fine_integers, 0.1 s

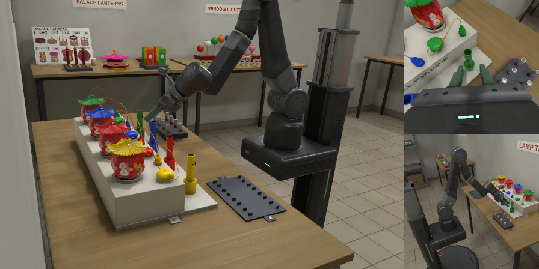R 565 -132 96, 53 -49 -69, -64 -77 5, 38. Base. Camera 977 973 460, -46 -82 -34, -88 48 5
56513,-13197,9567,24906,-8713,10310,3839,0,0,0

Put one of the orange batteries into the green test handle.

55374,-13398,9723,26375,-7528,8821,2439,2,-4,0
